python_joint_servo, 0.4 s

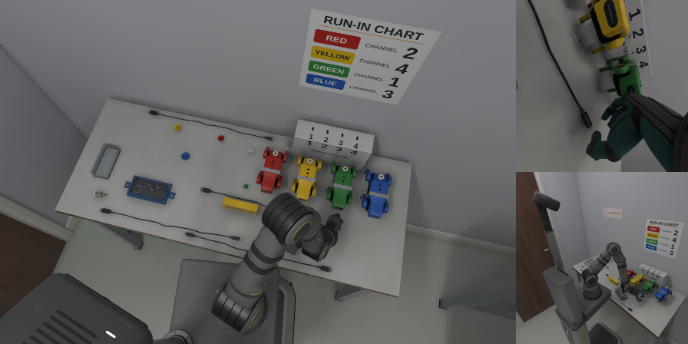R joints 26 40 -21 135 -15 -42 -15, 332 -288 27, -4 -43 -90, 97 -23 7, 13, tips 14 21 91, 14 58 91, 5 37 62. Torso joints 591. Base. Camera 13 -56 1245, 38 4 -92, 10 -100 0
arm.servo_j([0.456, 0.699, -0.361, 2.355, -0.259, -0.736, -0.267])
arm.gripper.move(0.013)
arm.move_thumb(0.014, 0.021, 0.091)
arm.move_index(0.014, 0.058, 0.091)
arm.move_middle(0.005, 0.037, 0.062)
torso.move(0.591)
base.move(0.000, 0.000, 0.000)

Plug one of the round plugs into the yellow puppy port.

arm.servo_j([0.394, 0.821, -0.343, 2.308, -0.097, -0.791, -0.309])
arm.move_index(0.014, 0.057, 0.091)
